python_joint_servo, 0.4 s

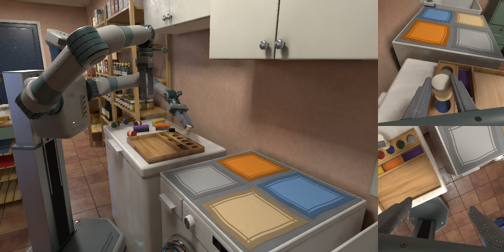R joints 123 28 -91 101 -58 98 -104, 513 -94 348, 0 0 -100, 0 -100 0, 128. L joints 101 58 -112 110 -87 22 12, 681 192 119, 49 -63 -60, -67 -71 21, 41. Torso joints 660. Base. Camera 771 -1190 505, -6 96 -27, 100 6 0
right.servo_j([2.153, 0.481, -1.584, 1.765, -1.013, 1.717, -1.819])
right.gripper.move(0.128)
left.servo_j([1.754, 1.015, -1.957, 1.926, -1.516, 0.392, 0.207])
left.gripper.move(0.041)
torso.move(0.660)
base.move(0.000, 0.000, 0.000)

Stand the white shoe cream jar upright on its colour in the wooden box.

right.servo_j([2.153, 0.481, -1.584, 1.766, -1.013, 1.717, -1.819])
left.servo_j([1.544, 0.858, -1.771, 1.880, -2.167, 0.326, 0.601])
left.gripper.move(0.036)
